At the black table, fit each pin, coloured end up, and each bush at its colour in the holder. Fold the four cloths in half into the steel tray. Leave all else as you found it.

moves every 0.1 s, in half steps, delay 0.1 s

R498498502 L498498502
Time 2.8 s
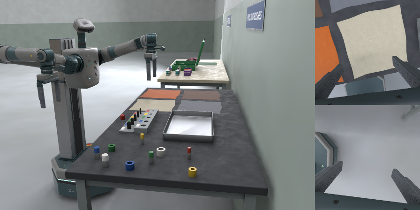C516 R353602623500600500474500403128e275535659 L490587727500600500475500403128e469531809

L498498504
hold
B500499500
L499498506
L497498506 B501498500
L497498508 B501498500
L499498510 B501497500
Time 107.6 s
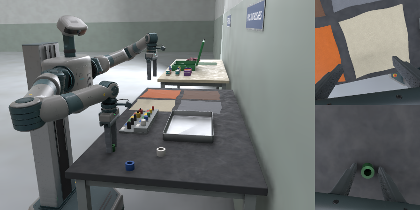C516 R450630535500600499484499401055e393568472 L490587729500600500474500403128e442549792

hold
R498498500500500500460
R498498500500500500460
R498498500500500500460
R498498500500500500490
R498498500500500500490
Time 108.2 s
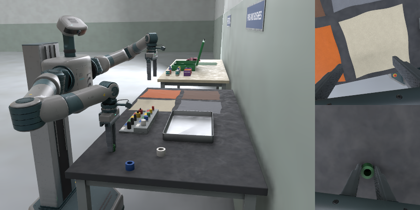C516 R449630535500600500484500401031e393568472 L490587729500600500474500403128e442549792

R498498500500500500490
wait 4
R498486500
R498472500
R498446500
R498424504e512470501 Le502502500
R504404518
R508400539
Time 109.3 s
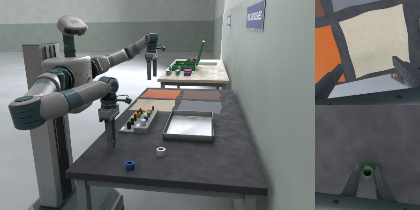C516 R449623535500600500484500401031e393566472 L490587729500600500474500403128e442549792

R513422571500500500500
R520450599
R521476617
R524488624
R522494628
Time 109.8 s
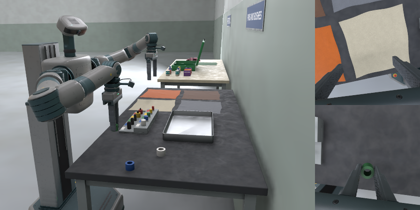C516 R453610549500600499484499401031e412560477 L490587729500600501474500403128e442550792

R522496628e644484581
R524498628
R524498628
R525498630
R524498628
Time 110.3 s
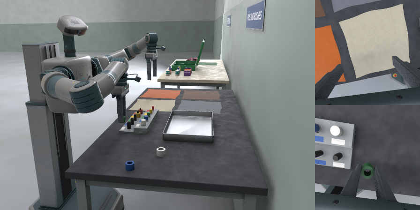C516 R458609574500600499484499401031e441558493 L490587729500600501474500403128e442550792

R524498628502500498500
R524498628
R522498628
R522498626
R522498620
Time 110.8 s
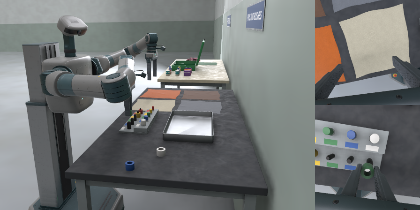C516 R463609600500600499483499401031e463555517 L490587729500600500474500403128e442550792

R521498611
R517502597
R514508581
R510520559
R506530540
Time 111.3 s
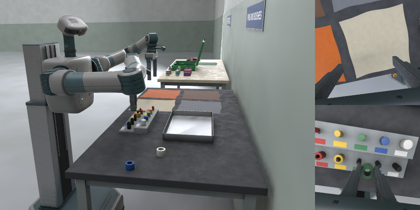C516 R467610622500600499483499401031e474554538 L490587729500600500474500403128e442550792

R502530520502502500500
R501524510
R498514502
hold
hold
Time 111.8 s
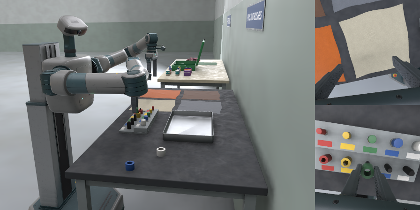C516 R468615627500600500483500402031e476557543 L490587729500600500474500403128e442550792

hold
hold
hold
hold
R498498496
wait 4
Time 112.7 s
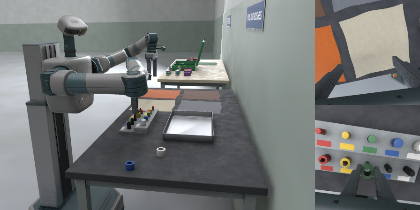C516 R468615627500600500483500402031e476558543 L490587729500600500474500403128e442550792

R498500498
R498504500500498500500
R498508500
R496510500498498500500
R496512498
R498512498
R498512498
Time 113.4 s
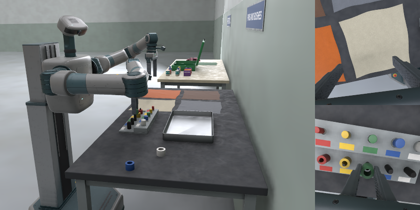C516 R468617627500600499484499401031e476559543 L490587729500600500474500403128e442550792

R498512498
R498512498
R498514498
R498514500
R498514500
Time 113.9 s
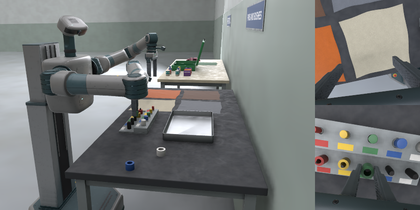C516 R468620627500600499484499401031e476561543 L490587729500600500474500403128e442550792

R498512500
R498512498
R498512498
R498512498
R498512498
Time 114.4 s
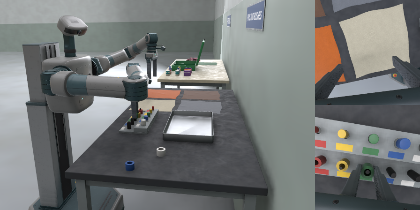C516 R468623627500600499484499401031e476563543 L490587729500600500474500403128e442550792

R498512498
R498512498
R498512498
R498512498
R498512498
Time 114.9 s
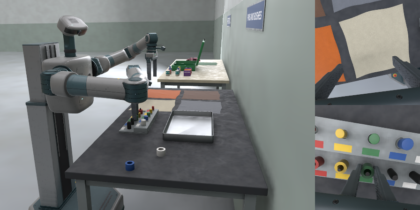C516 R468626627500600499484499401031e476565543 L490587729500600500474500403128e442550792

R498510498
R498498498
hold
hold
hold
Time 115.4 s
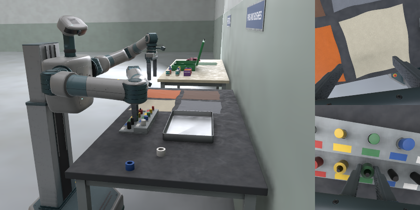C516 R468627627500600500484500401031e476566543 L490587729500600500474500403128e442550792

hold
hold
R498498498500500500516
hold
hold
hold
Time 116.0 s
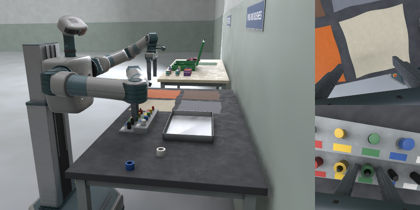C516 R468627627500600499484499401047e476565543 L490587729500600500474500403128e442550792

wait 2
R498486500
R498470500
R498444500
R497424494
R499414470
R500418442
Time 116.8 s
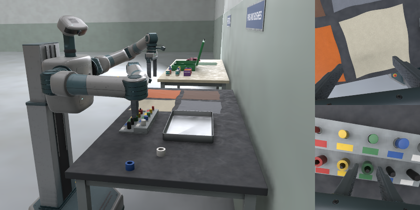C516 R468620627500600499484499401047e476561543 L490587729500600500474500403128e442550792

R501442407
R501468383
R502488369
R503496363
R503498363500500500500
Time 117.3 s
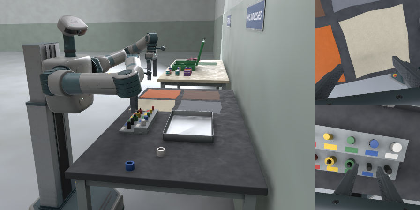C516 R469609610500600500484500401047e469555526 L490587729500600500474500403128e442550792

R503498361500500500503
R503500361
R503500361
R503500361
R503498361
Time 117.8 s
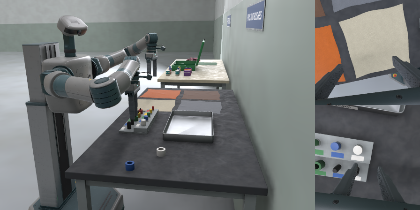C516 R470609583500600500484500401050e450558502 L490587729500600500474500403128e442550792

R503498361
R503498363498500500503
R503500363
R503500361
R503500361
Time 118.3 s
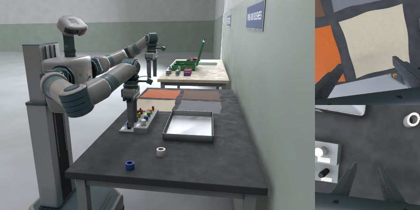C516 R471609555500600500484500401053e428560485 L490587729500600500474500403128e442550792

R503498361500500500503
R503498363
R503498363e415500470
R503498363e423498477
R503500363e432498482
